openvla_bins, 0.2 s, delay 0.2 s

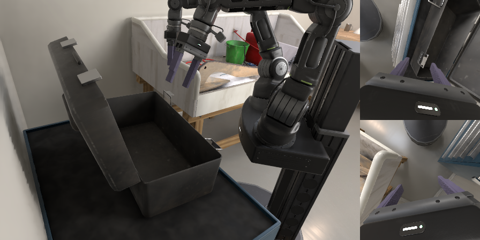R -37 -307 1242, -7 85 52, -19 50 -84, 110. L -5 -127 805, -38 90 22, -68 -11 -73, 68. Camera 498, 7 -85 -52

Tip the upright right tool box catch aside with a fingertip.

128 128 128 128 128 128 255 125 128 126 125 132 133 157
